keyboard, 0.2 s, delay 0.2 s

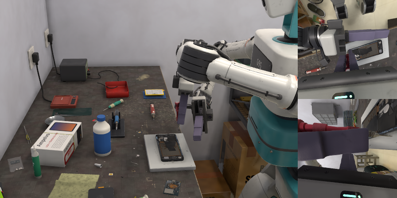R 162 560 969, -19 6 -98, 16 99 3, 0. L 120 563 1093, -7 100 1, -10 0 -99, 11. Base. Camera 646, 0 41 91, 100 -1 0

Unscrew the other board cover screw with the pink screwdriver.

L> e11 x11
